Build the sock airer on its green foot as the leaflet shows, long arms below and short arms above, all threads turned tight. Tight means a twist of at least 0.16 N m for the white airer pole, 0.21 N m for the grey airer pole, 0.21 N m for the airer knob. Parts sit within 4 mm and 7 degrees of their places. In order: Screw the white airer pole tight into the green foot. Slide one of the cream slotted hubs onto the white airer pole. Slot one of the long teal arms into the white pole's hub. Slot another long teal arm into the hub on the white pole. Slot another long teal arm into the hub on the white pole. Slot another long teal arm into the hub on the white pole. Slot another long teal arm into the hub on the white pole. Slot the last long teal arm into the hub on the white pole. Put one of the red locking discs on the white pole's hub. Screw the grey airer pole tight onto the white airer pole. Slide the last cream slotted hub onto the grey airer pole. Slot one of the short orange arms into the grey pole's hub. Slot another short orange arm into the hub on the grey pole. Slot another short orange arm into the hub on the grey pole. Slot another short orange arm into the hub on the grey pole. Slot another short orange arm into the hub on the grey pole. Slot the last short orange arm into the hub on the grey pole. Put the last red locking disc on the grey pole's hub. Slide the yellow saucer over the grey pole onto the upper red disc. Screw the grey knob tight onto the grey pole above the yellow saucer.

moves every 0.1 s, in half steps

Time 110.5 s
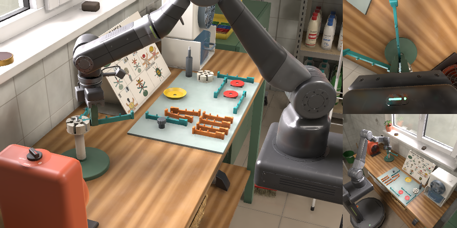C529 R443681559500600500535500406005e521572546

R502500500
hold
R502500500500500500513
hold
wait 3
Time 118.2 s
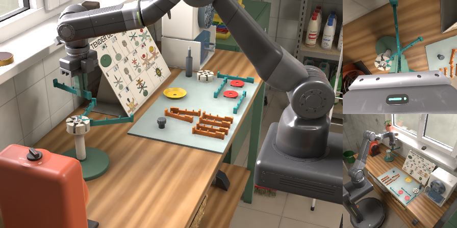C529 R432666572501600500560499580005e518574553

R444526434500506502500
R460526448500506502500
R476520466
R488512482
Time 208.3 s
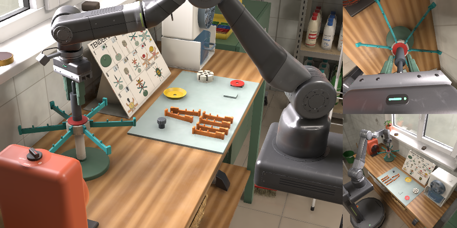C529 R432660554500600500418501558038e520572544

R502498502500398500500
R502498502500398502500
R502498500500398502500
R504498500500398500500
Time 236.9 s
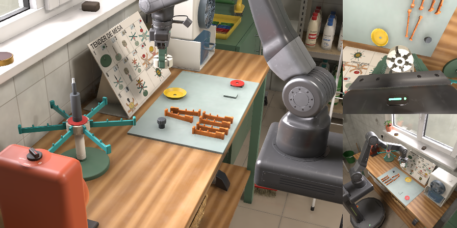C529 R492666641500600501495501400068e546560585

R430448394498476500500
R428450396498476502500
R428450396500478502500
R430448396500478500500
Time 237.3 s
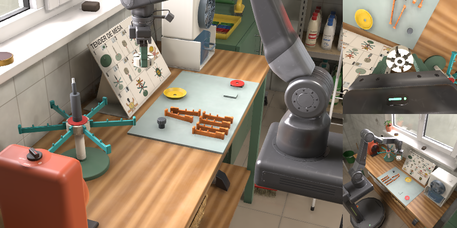C529 R476656618500600501512501401068e545556572

R430448396498476500500
R430450396498478500500
R430450396500478500500
R430448396500480500500
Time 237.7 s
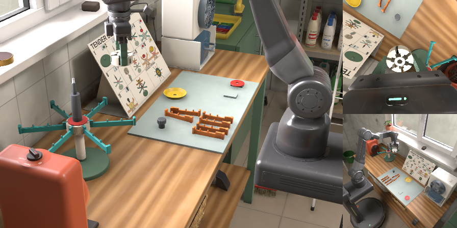C529 R460645595500600501529501404068e542556562

R432450396498480502500
R432456396498480502500
R430460396500482500500
R432472400500484500500
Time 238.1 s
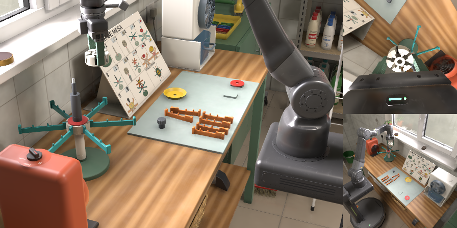C529 R444635573500600501542501409068e535560553

R436486406498484500500
R448498420498486500500
R460504436500490502500
R474504458500494502500
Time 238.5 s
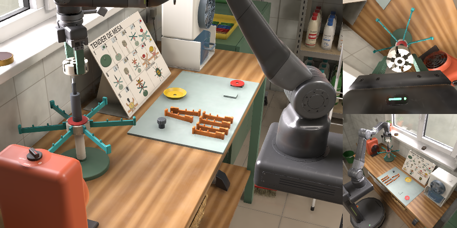C529 R433635556500600501551501414068e526567545

R486504476
R494502492
hold
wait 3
R504498502
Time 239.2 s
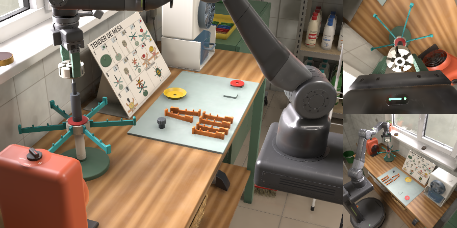C529 R432636554500600500551500414068e524569544

R506498506
hold
hold
hold
R502500500
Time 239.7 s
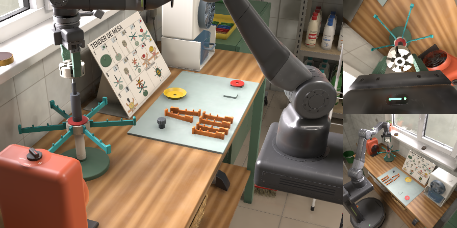C529 R432636555500600500551500414068e524569544

R504504500
R504508500
R504508500
R504508500
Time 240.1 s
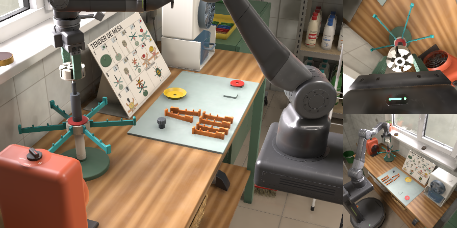C529 R432638554500600500551500414068e524569544

R504508500
R502508500
R502510502
R504510502
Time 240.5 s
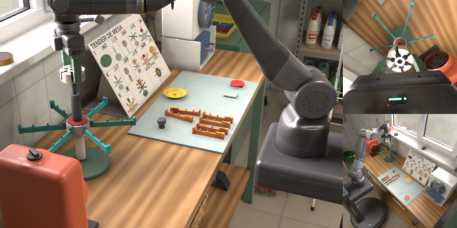C529 R432640554500600500551500414068e524569544

R504508502
R502508500
R502510500
R504510500
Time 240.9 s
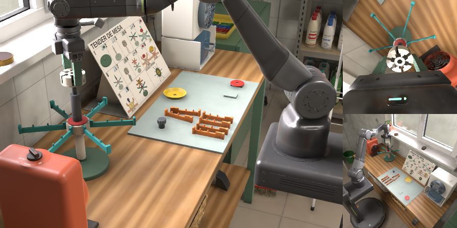C529 R432643554500600500551500414068e523569544

R504508502
R504508502
R502508502
R502508502
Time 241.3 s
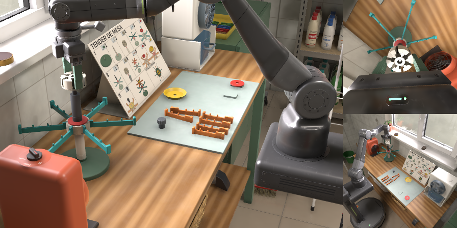C529 R432645554500600500551500414068e523570544

R502508502
R504508502
R504510502
R504510500
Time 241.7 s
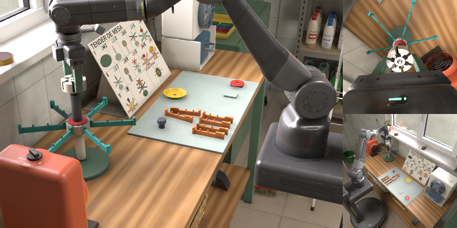C529 R432648554500600500551500414068e523570544

R502508500
R502508502
R502508502
R504508502
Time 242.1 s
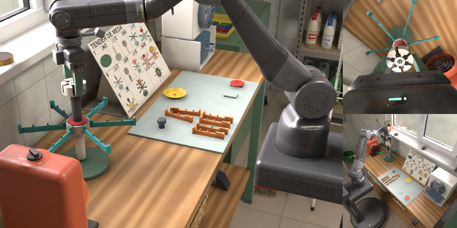C529 R432650554500600500551500414068e522570544

R504508502
R504508502
hold
hold
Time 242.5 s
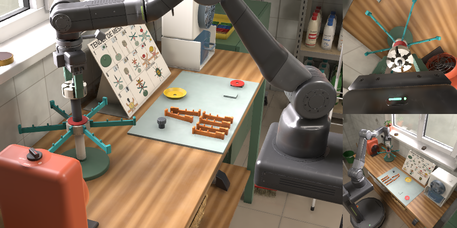C529 R432652554500600500551500414068e522571544

R502500502500500500513
hold
hold
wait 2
R504498500
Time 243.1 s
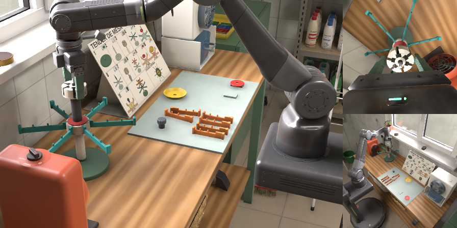C529 R432652555500600500551500414081e522571544

hold
hold
R502496500
R502486502
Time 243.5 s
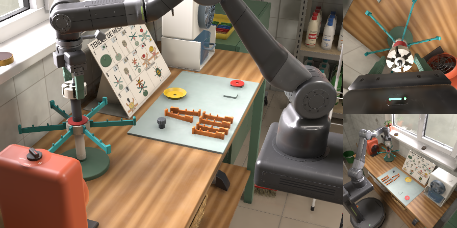C529 R432652554500600500551500414081e522571544

R504472502
R506458504
R512452510
R524460524500504500500
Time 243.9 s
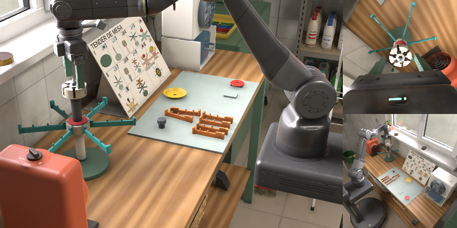C529 R434643556500600500551500414081e524569544

R538474538500508500460
R556486556500512500460
R570496570500514500460
R582512580500518500460
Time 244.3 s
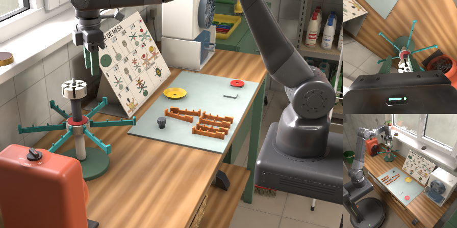C529 R446641569500600500542500409041e533561549

R588528586500520500472
R588550588500520500500
R588570588500522500500
R588580588500524498500
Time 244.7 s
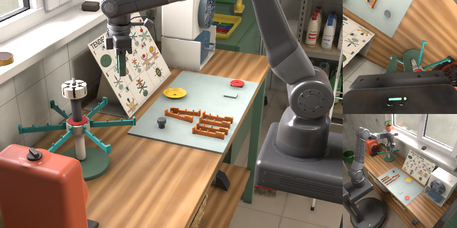C529 R465654588500600500527500404017e543555557

R590582588500524500500
R590584588500526500500
R590582588502526500500
R588582588502528500500
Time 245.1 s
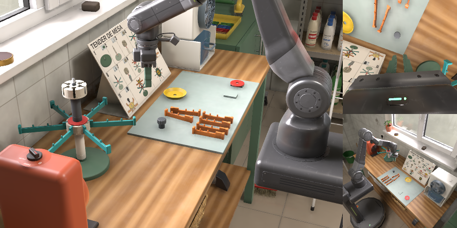C529 R484673607500600500507500400017e545555567

R586582586500528500500
R584582584500528500500
R582582580502528498500
R570580568502524498500
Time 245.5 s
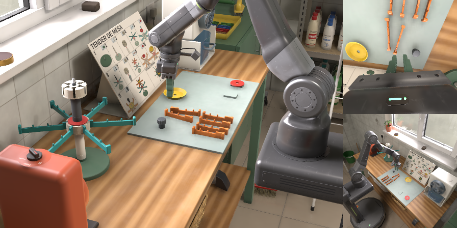C529 R502691626500600499486499401017e543560580

R556572554502518500500
R538554536502512500500
R522534520502508500500
R510516508
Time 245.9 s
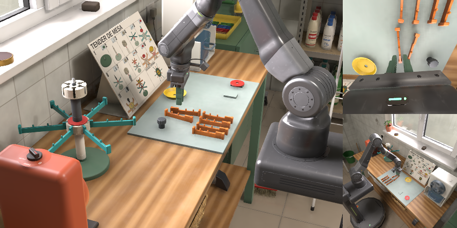C529 R509702633500600500477500403017e540566590

hold
hold
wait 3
R500498496
hold
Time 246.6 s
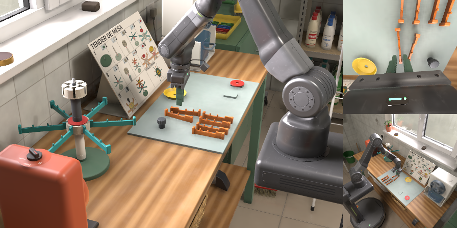C529 R509702633500600500478500403017e539567590

hold
R500500498
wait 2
R502508498500502500500
R502520498
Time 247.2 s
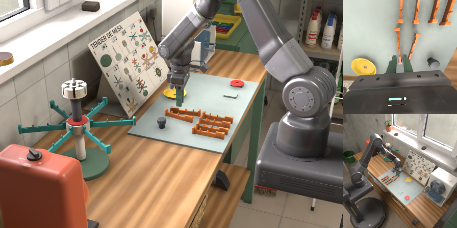C529 R509704632500600500477500403017e539567591

R500530500500502500500
R500534500
R502530498
R502520498
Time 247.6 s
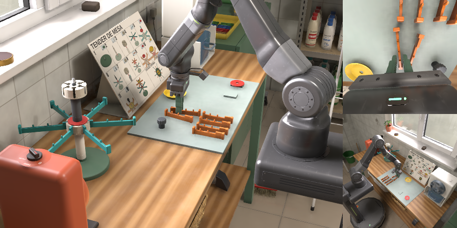C529 R509711633500600500476500403017e535572593

R502512498
hold
R500500498
R500500498500500502483
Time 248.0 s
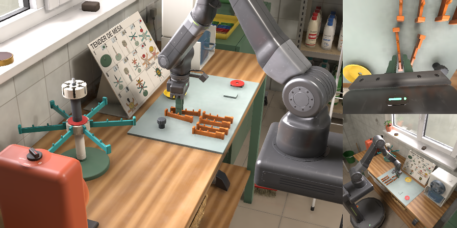C529 R509712633500600500476500403017e534573594

hold
R502498498500500500500
hold
hold
hold
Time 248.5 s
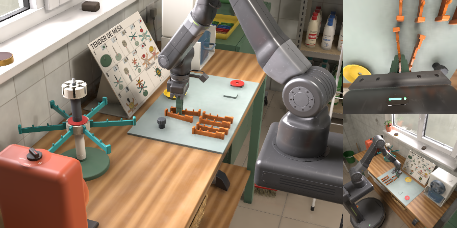C529 R509712632500600500476500403005e534573594

R502484500
R502466500
R500442496
R496424492500498500500
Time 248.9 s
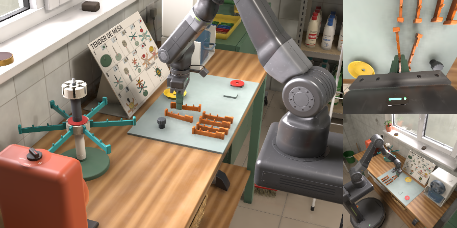C529 R509705633500600500476500403005e538568591

R484414480500492500500
R468414464500484500500
R450414444500476498500
R434414430500470500500
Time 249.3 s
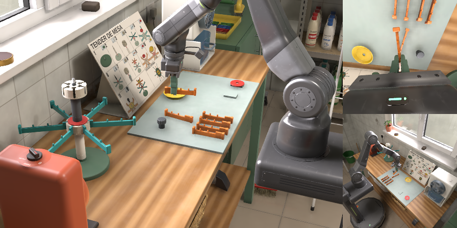C529 R502686625500600500487500401005e545559580

R422414418500466500500
R416414410498464500500
R414416406498464500500
R414416406500464500500
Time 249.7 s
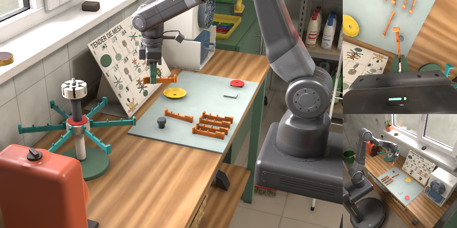C529 R484668606500600500514500401005e547554566

R414414406500464500500
R414414406498466500500
R414420408498468502500
R414428408498468502500
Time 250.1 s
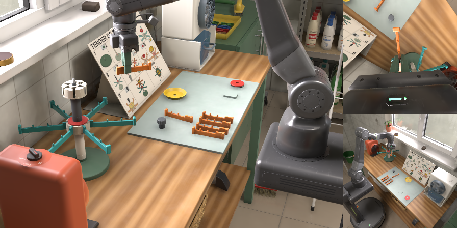C529 R464650586500600500539500408005e544554557

R416444410498470500500
R420464414500472500500
R430486426500476500500
R446498442498482502500
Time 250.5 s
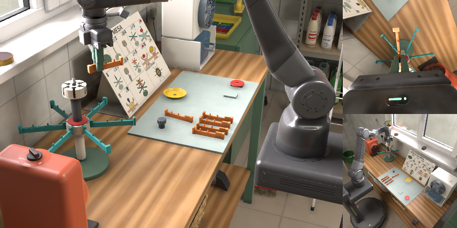C529 R447641567501600501558500418005e535560550

R466504462498490502500
R482506478500494502500
hold
R500500500
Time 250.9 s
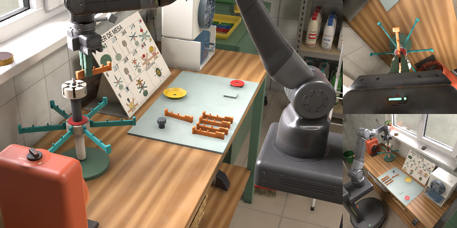C529 R441642561500600500562500422005e531563547

hold
hold
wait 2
R504498502
R506498504
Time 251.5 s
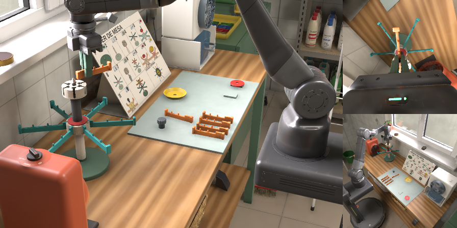C529 R441642562500600500562500422005e531563547

hold
hold
hold
R502502500
R502506500
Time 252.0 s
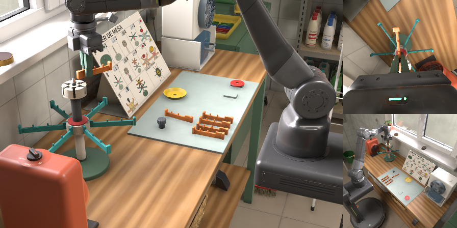C529 R441643562500600500562500422005e531563547

R504508502
R504508502
R502508500
R502510500
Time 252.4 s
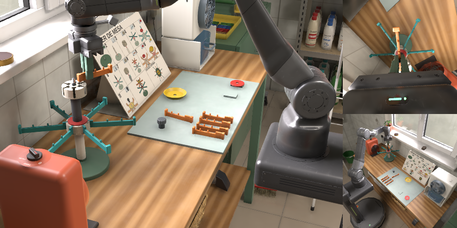C529 R441645562500600500562500422005e530563547

R502510500
R504508502
R504508502
R502508500
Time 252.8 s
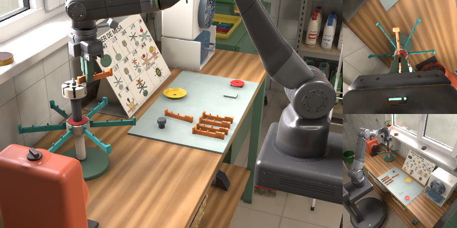C529 R441647562500600500562500422005e530563547

R502508500
R502508500
R504510502
R504510502
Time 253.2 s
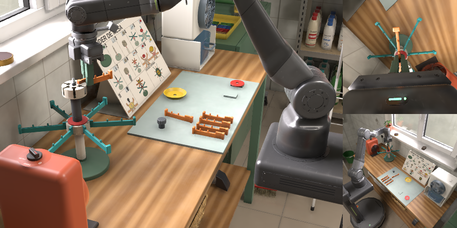C529 R441650562500600500562500422005e529564547

R502508500
R502508500
R502508500
hold
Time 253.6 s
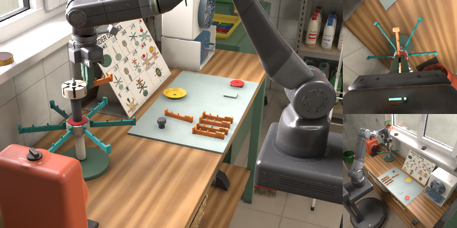C529 R441652562499600500562500422005e529564547

R504500502
R504500502500500498500
hold
hold
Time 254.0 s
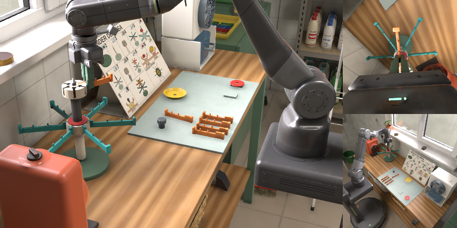C529 R441652562500600500562500422005e529565547

R502500500500500500513
hold
hold
hold
hold
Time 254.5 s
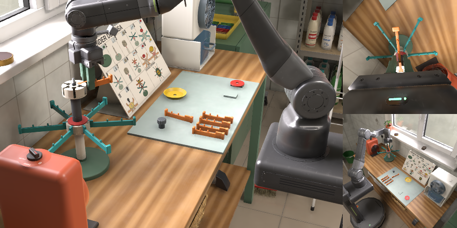C529 R441652562500600500562500422018e528565547

hold
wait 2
R504484502
R504470502
R506456502500498500500
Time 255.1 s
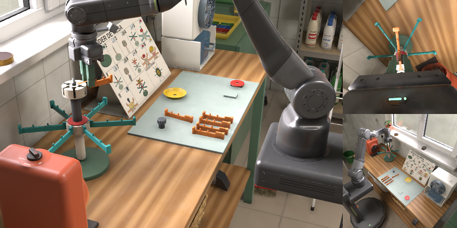C529 R441649562500600500562500422018e529564547

R512452504500494500500
R528460508500482500500
R548474514500468500500
R572484522500452500500
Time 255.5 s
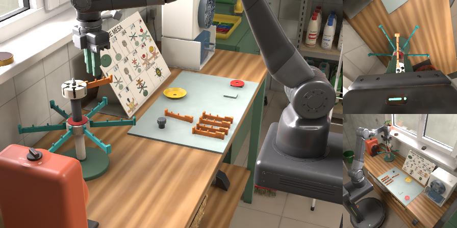C529 R447641564500600500573500431018e536559548

R592492530500438500500
R610498534500428500500
R618504536500422500500
R622522538500418500500
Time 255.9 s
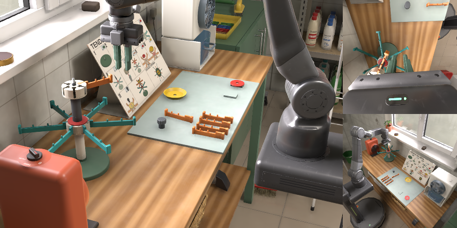C529 R469641570500600500597500477018e554549551

R622544538500420498500
R622568536500422498500
R622586536502422500500
R622596538502424500500
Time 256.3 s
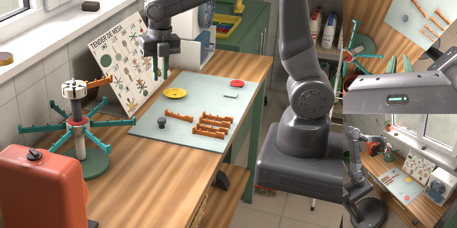C529 R496655579499600500593501536018e568544553

R622596538500426498500
R620596536500428498500
R616596534502432500500
R604598532502442500500
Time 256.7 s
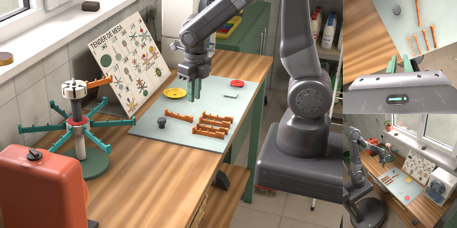C529 R522677587500600499561501579018e569544557

R586596526502452500500
R562592520502466498500
R542582512500478498500
R522562506500490500500
